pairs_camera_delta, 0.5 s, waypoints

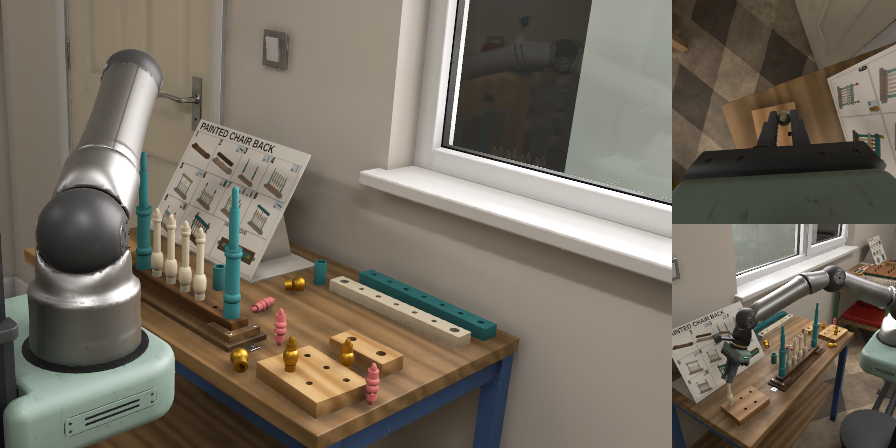R -512 -100 1817, -27 74 62, 86 -10 49, 17. Base. Camera 657, 7 -95 -31

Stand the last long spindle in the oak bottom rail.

position x=+27 y=-43 z=-35 rotation rx=+0.1 ry=+0.0 rz=+0.0 grip=-17 | base forward=+0 left=+0 turn_left=+0.0
